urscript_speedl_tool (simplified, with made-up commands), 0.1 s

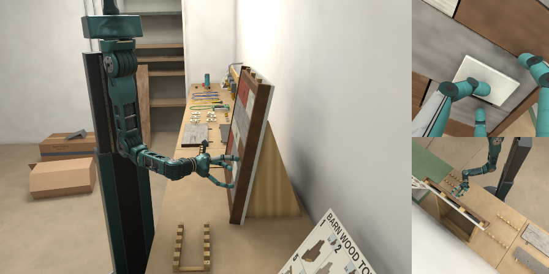R 91 542 1122, 98 18 2, 2 1 -100, 79, tips 0 7 140, 59 34 156, -59 34 156. Base. Camera 1589, -1 34 94, 100 2 0

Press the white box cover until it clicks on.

speedl(in_tool([0.000, 0.000, 0.000, 0.00, 0.00, 0.00]), a=5)
rq_move(53)
set_thumb([0.000, 0.000, 0.000])
set_index([0.060, 0.036, -0.032])
set_middle([-0.096, 0.051, -0.067])
set_base([0.000, 0.000, 0.00])
